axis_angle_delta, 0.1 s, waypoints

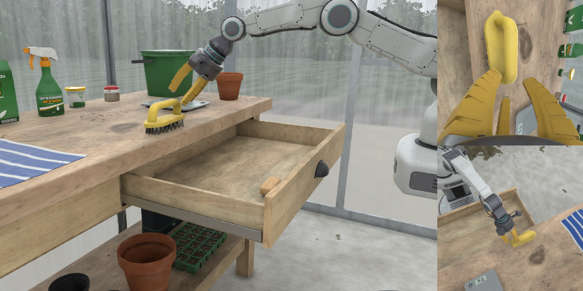R 751 210 247, 60 18 -78, 73 26 63, 47. Camera 144 1074 411, 47 -84 -28, -87 -49 1

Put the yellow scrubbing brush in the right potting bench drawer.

position: 1.4 0.5 -2.0; rotation: -0.12 -0.74 0.66 0.7; gripper: 4.6
